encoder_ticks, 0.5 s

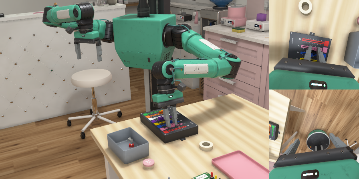R joints 113 16 -91 85 -69 97 -110, 578 -1 1047, 0 0 -100, 0 -100 0, 110. L joints 72 54 -63 86 63 -98 81, 676 456 850, 16 21 -97, 82 -57 1, 19. Torso joints 496. Camera 1659 914 1414, -79 -50 -36, -51 86 -6
3330,2229,1010,3013,1266,3149,796,110,2868,2666,1328,3025,2769,931,2965,19,496

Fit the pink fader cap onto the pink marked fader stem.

3330,2229,1010,3014,1265,3149,796,110,2874,2667,1331,3025,2772,923,2963,34,497
